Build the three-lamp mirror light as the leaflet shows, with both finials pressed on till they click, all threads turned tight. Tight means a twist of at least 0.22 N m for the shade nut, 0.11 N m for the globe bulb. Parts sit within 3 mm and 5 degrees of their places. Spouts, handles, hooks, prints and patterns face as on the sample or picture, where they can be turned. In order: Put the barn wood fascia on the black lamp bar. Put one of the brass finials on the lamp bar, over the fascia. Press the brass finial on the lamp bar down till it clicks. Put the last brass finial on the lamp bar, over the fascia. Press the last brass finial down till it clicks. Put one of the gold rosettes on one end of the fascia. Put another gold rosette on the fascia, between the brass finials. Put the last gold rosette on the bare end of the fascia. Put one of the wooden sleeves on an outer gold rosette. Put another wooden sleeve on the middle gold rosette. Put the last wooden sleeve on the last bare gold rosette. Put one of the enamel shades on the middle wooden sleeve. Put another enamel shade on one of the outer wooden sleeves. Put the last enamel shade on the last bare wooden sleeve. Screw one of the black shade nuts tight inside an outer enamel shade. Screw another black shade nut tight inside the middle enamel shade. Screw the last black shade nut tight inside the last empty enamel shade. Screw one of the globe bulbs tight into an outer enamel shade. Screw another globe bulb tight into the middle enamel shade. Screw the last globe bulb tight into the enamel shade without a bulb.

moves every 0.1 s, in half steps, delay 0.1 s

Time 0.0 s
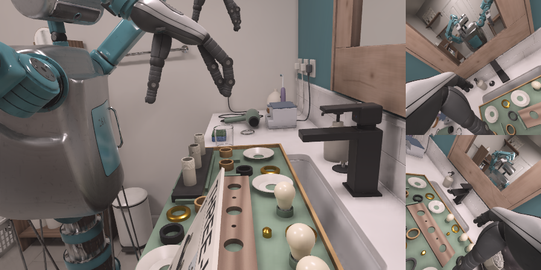C516 R492513356500600500599500512096t515488623i521606624m504606625e406468313 L509483436500600500401500488096t515512623i521394624m504394625e458458497

hold
B499505496
B497516485
B495531471
B493544459
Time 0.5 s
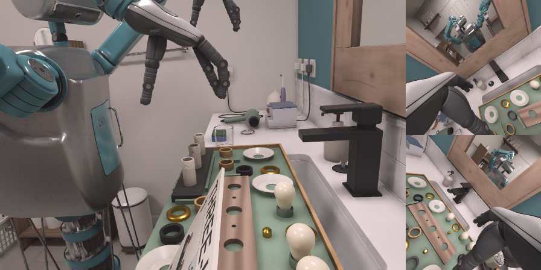C516 R488513356500600500600500509096t515488623i521606624m504606625e403468315 L508483436500600500400500491096t515512623i521394624m504394625e458458499

B492552452
B491555449
B492553451
B493545458
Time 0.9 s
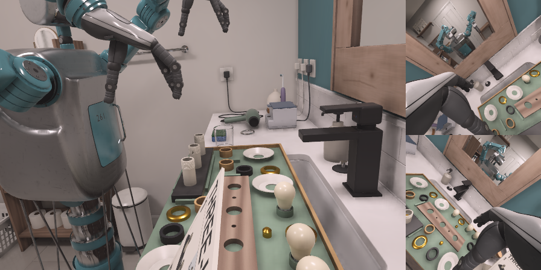C516 R469513366500600500600500495096t515488623i521606624m504606625e381468336 L501483442500600500400500505096t515512623i521394624m504394625e460458510

B495532470
B497517484
hold
hold
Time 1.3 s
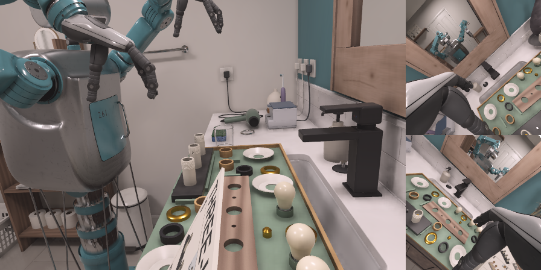C516 R460513373500600500599500487096t515488623i521606624m504606625e367468352 L498483446500600500401500513096t515512623i521394624m504394625e463458518

hold
hold
hold
hold
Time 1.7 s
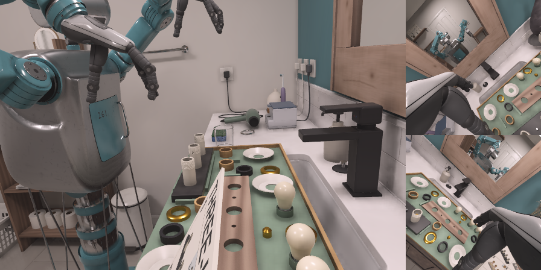C516 R461513372500600500599500487096t515488623i521606624m504606625e367468352 L498483445500600500401500513096t515512623i521394624m504394625e463458517

hold
hold
hold
hold
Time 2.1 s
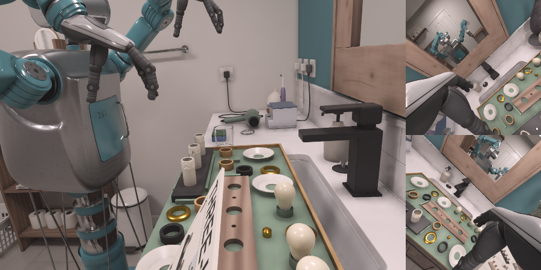C516 R461513372500600500599500487096t515488623i521606624m504606625e367468352 L498483445500600500401500513096t515512623i521394624m504394625e463458517

Ri501500500
Ri502500500m501500500
Rm502500500
Rm502500500
Ri501500500
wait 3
R508508502i500497501 L499506510
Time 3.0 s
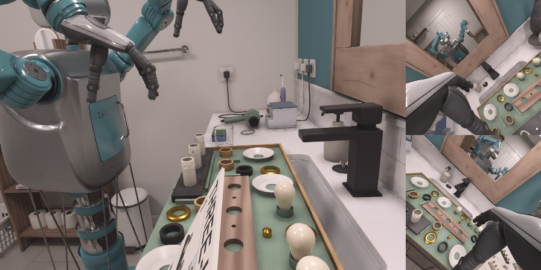C516 R461513372500600500599500487096t515488623i524605624m506606625e367468352 L498483445500600500401500513096t515512623i521394624m504394625e463458517

R517520504t500513503i500491503m500493501 L500512523
R532538506t500502501i500497501m500498500 L503522547
R546554509t500509502i500495501m500494500 L503532569
R558568511t500497499i500502499m500500499 L502542583
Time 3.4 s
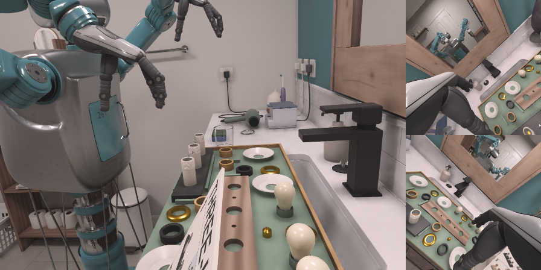C516 R466519373500600500599500487092t515494625i524599626m506603626e371468351 L498486452500600500401500513096t515512623i521394624m504394625e465459523

R565574514 L504544589
R567578513 L503546592
R567578513 L502546595
R567576513 L502546595
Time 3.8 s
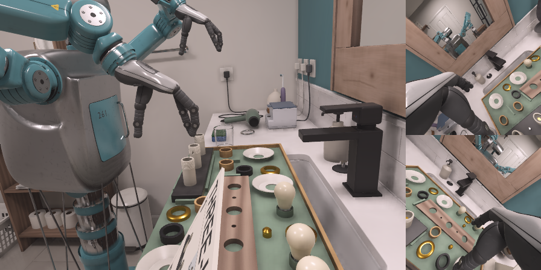C516 R479535375499600500599501487093t515492624i523597627m506602625e389467349 L498496471500600500401501513096t515512623i521394624m504394625e469464544

R567576513 L503544592
R567578513 L503546592
R567578513 L503546592
R565578514 L501546593
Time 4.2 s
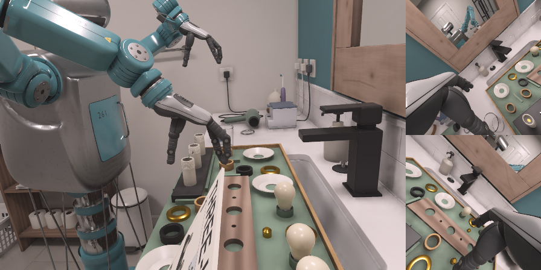C516 R493551378499600500599501487093t515492624i523597627m506602625e410468351 L499505491500600500401500513096t515512623i521394624m504394625e467473564

R564578512 L501544593e459544586
R556574510 L501544593e450542583
R545568508 L501544593
R528550504 L503546592
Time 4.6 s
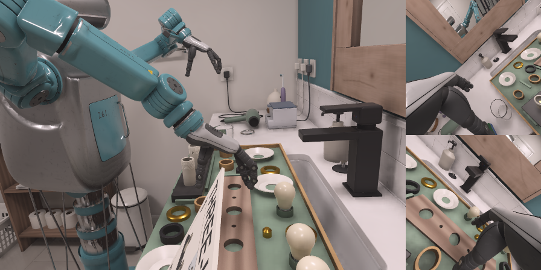C516 R505568381499600500599501487093t515492624i523597627m506602625e428476355 L499515511500600500401500513096t515512623i521394624m504394625e458482582

R514532500 L503546592
R504514500 L501548593
L502548591
R500500500 L503550581
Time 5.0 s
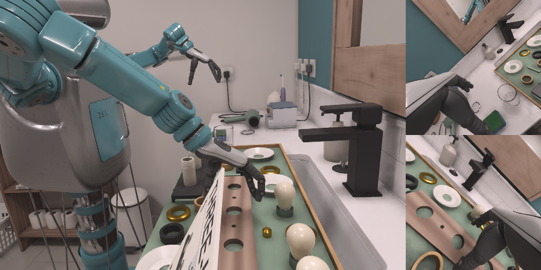C516 R508574381500600500599500487093t515492624i523597627m506602625e434481356 L500525531500600500401500513096t515512623i521394624m504394625e445493597

L502550567
L500542542
L500530519
L501514506
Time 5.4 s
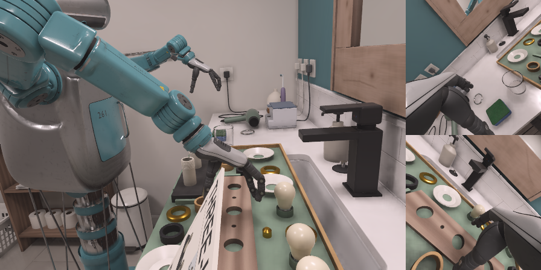C516 R508574381500600500599500487093t515492624i523597627m506602625e433481356 L500535543500600500401500513096t515512623i521394624m504394625e432501604

L501504502
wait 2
R500498500
L500498500
R500498500e498500501 Le502506499
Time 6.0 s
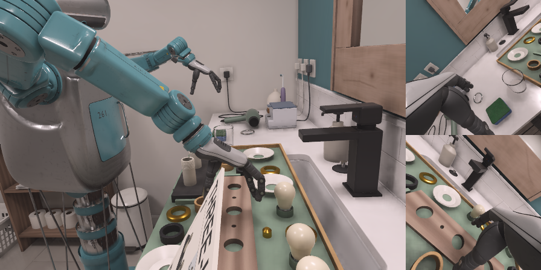C516 R508574381500600500599500487093t515492624i523597627m506602625e433481356 L500536544500600500401500513096t515512623i521394624m504394625e431501604

Re496504500 L500498500e506516499
R500500500e493508500 Le509524499
Re492510498 Le511528498
Re489510497 Le512530497
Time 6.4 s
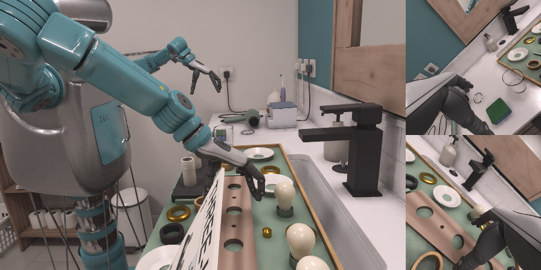C516 R508574381500600500599500487093t515492624i523597627m506602625e433482356 L500536544500600500401500513096t515512623i521394624m504394625e432504604

Re489512497 Le514530496
Re489514497 Le514530496
Re490514499 Le514528496
R500500500e492514498 L500500500e512524497
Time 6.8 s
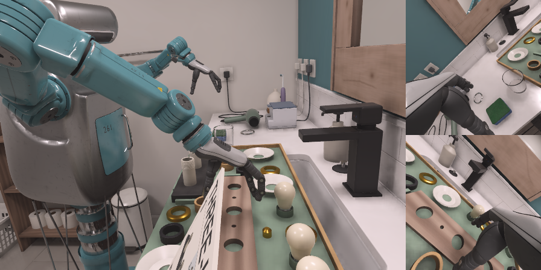C516 R508574381500600500599500487093t515492624i523597627m506602625e430485355 L500536544500600500401500513096t515512623i521394624m504394625e435511603

R500502500e494512499 L500502500e511520498
Re497508499 Le508512497
hold
hold
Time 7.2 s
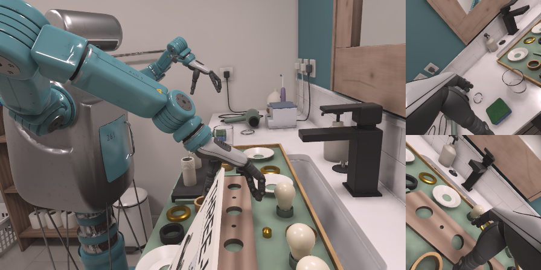C516 R508574381500600500599500487093t515492624i523597627m506602625e429488355 L500536544500600500401500513096t515512623i521394624m504394625e437515603

hold
hold
R502514499500502500500
R502528499
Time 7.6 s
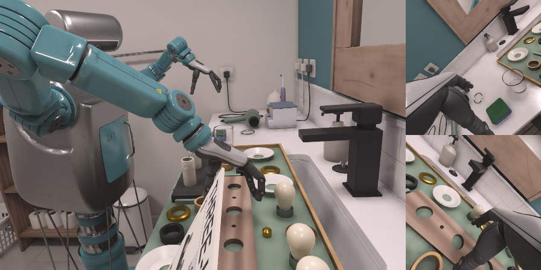C516 R508574381500600500599500487093t515492624i523597627m506602625e429488355 L500536544500600500401500513096t515512623i521394624m504394625e437515603

R501544497
R499548498
R500542500
R500528500
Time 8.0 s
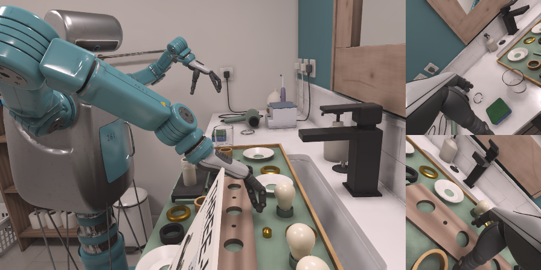C516 R508582381500600500599500486093t515492624i523597627m506602625e432492354 L500536544500600500401500513096t515512623i521394624m504394625e437515603

R500514500
hold
Ri500506498
Rm500500501
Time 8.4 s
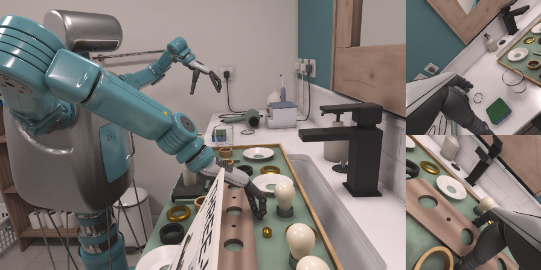C516 R509585381500600500599500486093t515492624i523598627m506602625e433495353 L500536544500600500401500513096t515512623i521394624m504394625e437515603

Rt500504500m500496500
Rt500507500i501501498m500494500
Ri501501499
Rt500506500i500499499m500494500
Rt500507501i500496500m500494501
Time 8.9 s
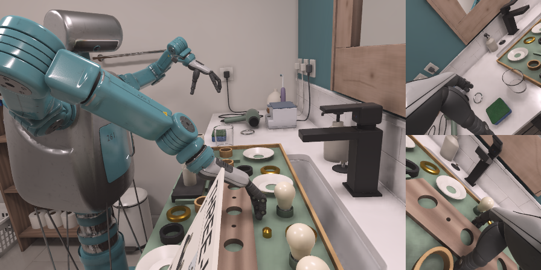C516 R509585381501600500599499486086t515498624i524599626m506600625e433495353 L500536544500600500401500513096t515512623i521394624m504394625e437515603

Rt500507500m500494501
Rt500501500i500496500m500494501
Ri500496500
Ri500501500
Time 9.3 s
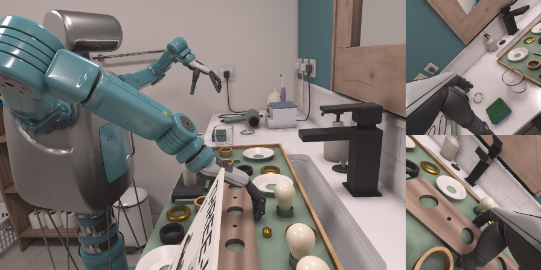C516 R509585381501600500599499486079t515502624i524595626m506597625e433495353 L500536544500600500401500513096t515512623i521394624m504394625e437515603

Rm500495500
hold
Rm500495500
Rm500494500
hold
Rm500499500
Rt500511501i500496501m500495501
Rt501522500i499490501m500490500
Rt501529498i499487501m500485499
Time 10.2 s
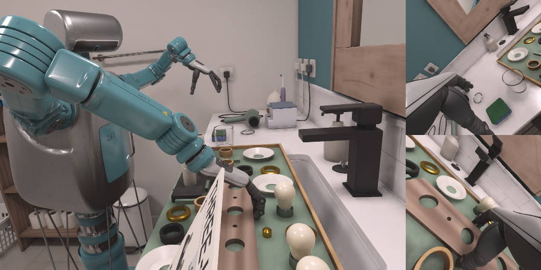C516 R509585381501600500599499486077t515503625i524595626m506595625e433495353 L500536544500600500401500513096t515512623i521394624m504394625e437515603

Rm500485499
R500502500i499487501m500485499
R500496500
R500486500
R502472499
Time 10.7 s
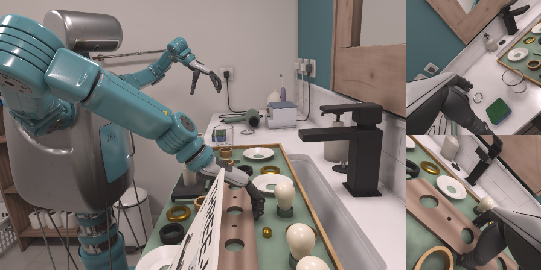C516 R508585381500600500599500486074t515505625i524594626m506594625e433495353 L500536544500600500401500513096t515512623i521394624m504394625e437515603

R500448500
R501424502
R501408502
R499406503e462470500
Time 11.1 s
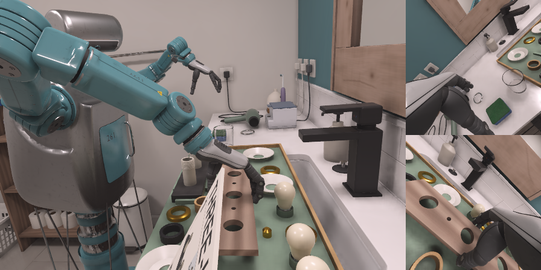C516 R509572381500600500599500486074t515505625i523594626m506594625e429488355 L500536544500600500401500513096t515512623i521394624m504394625e437515603

R490414518e465480496
R478428540
R465452564
R455474582e495478515
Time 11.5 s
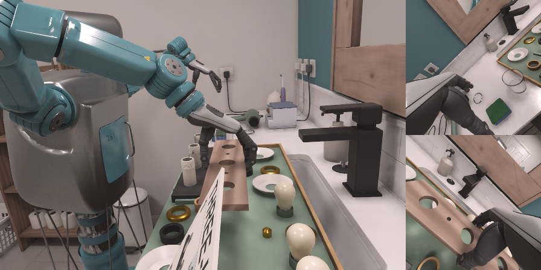C516 R505555387500600500599500486074t515505625i523594626m506594625e422482355 L500536544500600500401500513096t515512623i521394624m504394625e437515603

R450490590e506492510
R448496591e515498509
R449498593e526500512
R451498592e536506516
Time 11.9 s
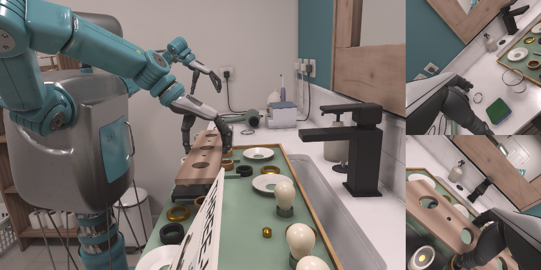C516 R495553406500600499599500486074t515505625i523594626m506594625e423478358 L500536544500600500401500513096t515512623i521394624m504394625e437515603

R453506583e544512518
R459514570e548514520
R473518547e540514515
R487520525e528516506
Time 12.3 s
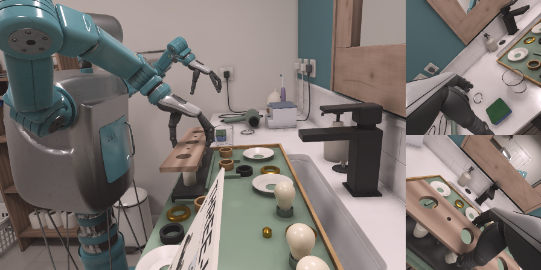C516 R485555422500600499599500486074t515505625i523594626m506594625e432480362 L500536544500600500401500513096t515512623i521394624m504394625e437515603

R496512509
hold
R498500501
hold
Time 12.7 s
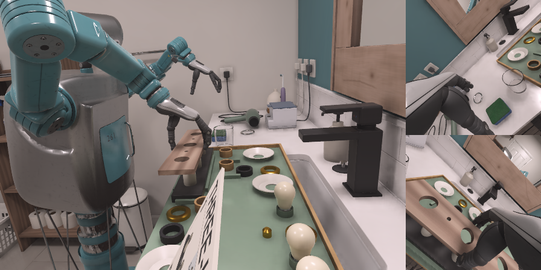C516 R484557424500600500599500486074t515505625i523594626m506594625e436482363 L500536544500600500401500513096t515512623i521394624m504394625e437515603

B500501500
B500510500
B500525500
B500538500
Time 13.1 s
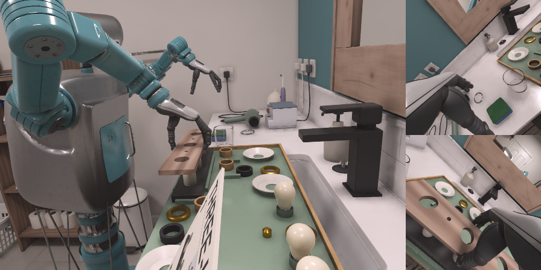C516 R484558426500600500599500486074t515505625i523594626m506594625e436482365 L501536546500600500401500513096t515512623i521394624m504394625e437515604

B500543501
B500538501
B500523500
hold
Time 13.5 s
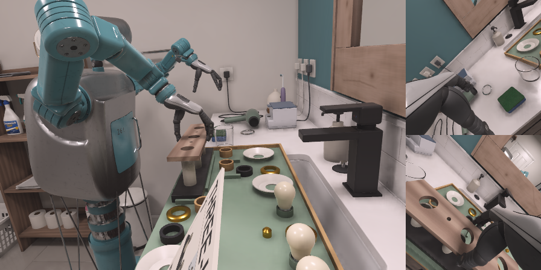C516 R487557445500600500599500486074t515505625i523594626m506594625e438482382 L503536564500600500401500513096t515512623i521394624m504394625e439515621

hold
hold
hold
hold
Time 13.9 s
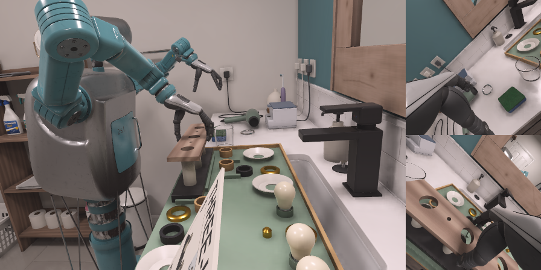C516 R487557444500600500599500486074t515505625i523594626m506594625e438482383 L503536564500600500401500513096t515512623i521394624m504394625e440515623

hold
hold
R497504499502500499500
R494510499
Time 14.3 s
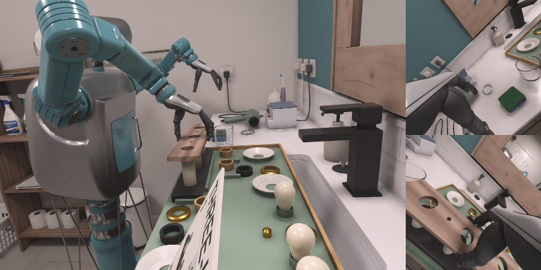C516 R487557444500600500599500486074t515505625i523594626m506594625e438482383 L503536564500600500401500513096t515512623i521394624m504394625e440515623

R494516499504500500500
R496518498
R499518498
R500518500
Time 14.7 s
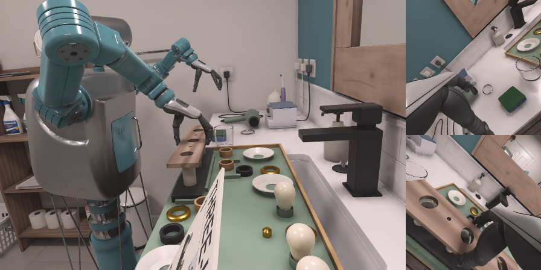C516 R486561444501600502599500486074t515505625i523594626m506594625e439484382 L503536564500600500401500513096t515512623i521394624m504394625e440515623

R500526500e517526494
R500536500e523542488
R500544500e526540496
R500548500e523530500
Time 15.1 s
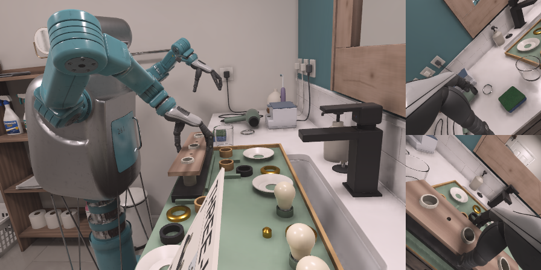C516 R486568444500600502599500486074t515505625i523594626m506594625e442489381 L503536564500600500401500513096t515512623i521394624m504394625e440515623

R500548500e523530502
R500544500
R500534500
R500520500
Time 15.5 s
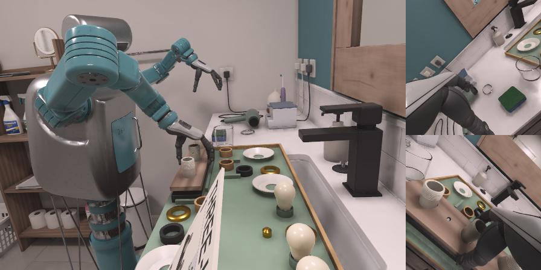C516 R486577444500600502599500486074t515505625i523594626m506594625e447496382 L503536564500600500401500513096t515512623i521394624m504394625e440515623

R500510500
Rt500526497i500487500
hold
hold
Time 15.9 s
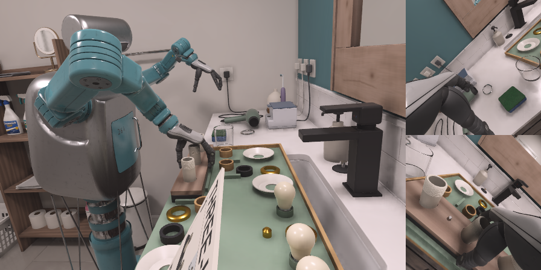C516 R486579444501600502599500486074t515505625i524594626m506594625e449498382 L503536564500600500401500513096t515512623i521394624m504394625e440515623

R500500500500498500500t500520499i500491501m499489500
Rt500507500i500497500m500496500
Rt500499500i500501500m500501500
R500498500t500499500i500501500m500501500
R498490501t500499500i500502500m500502500
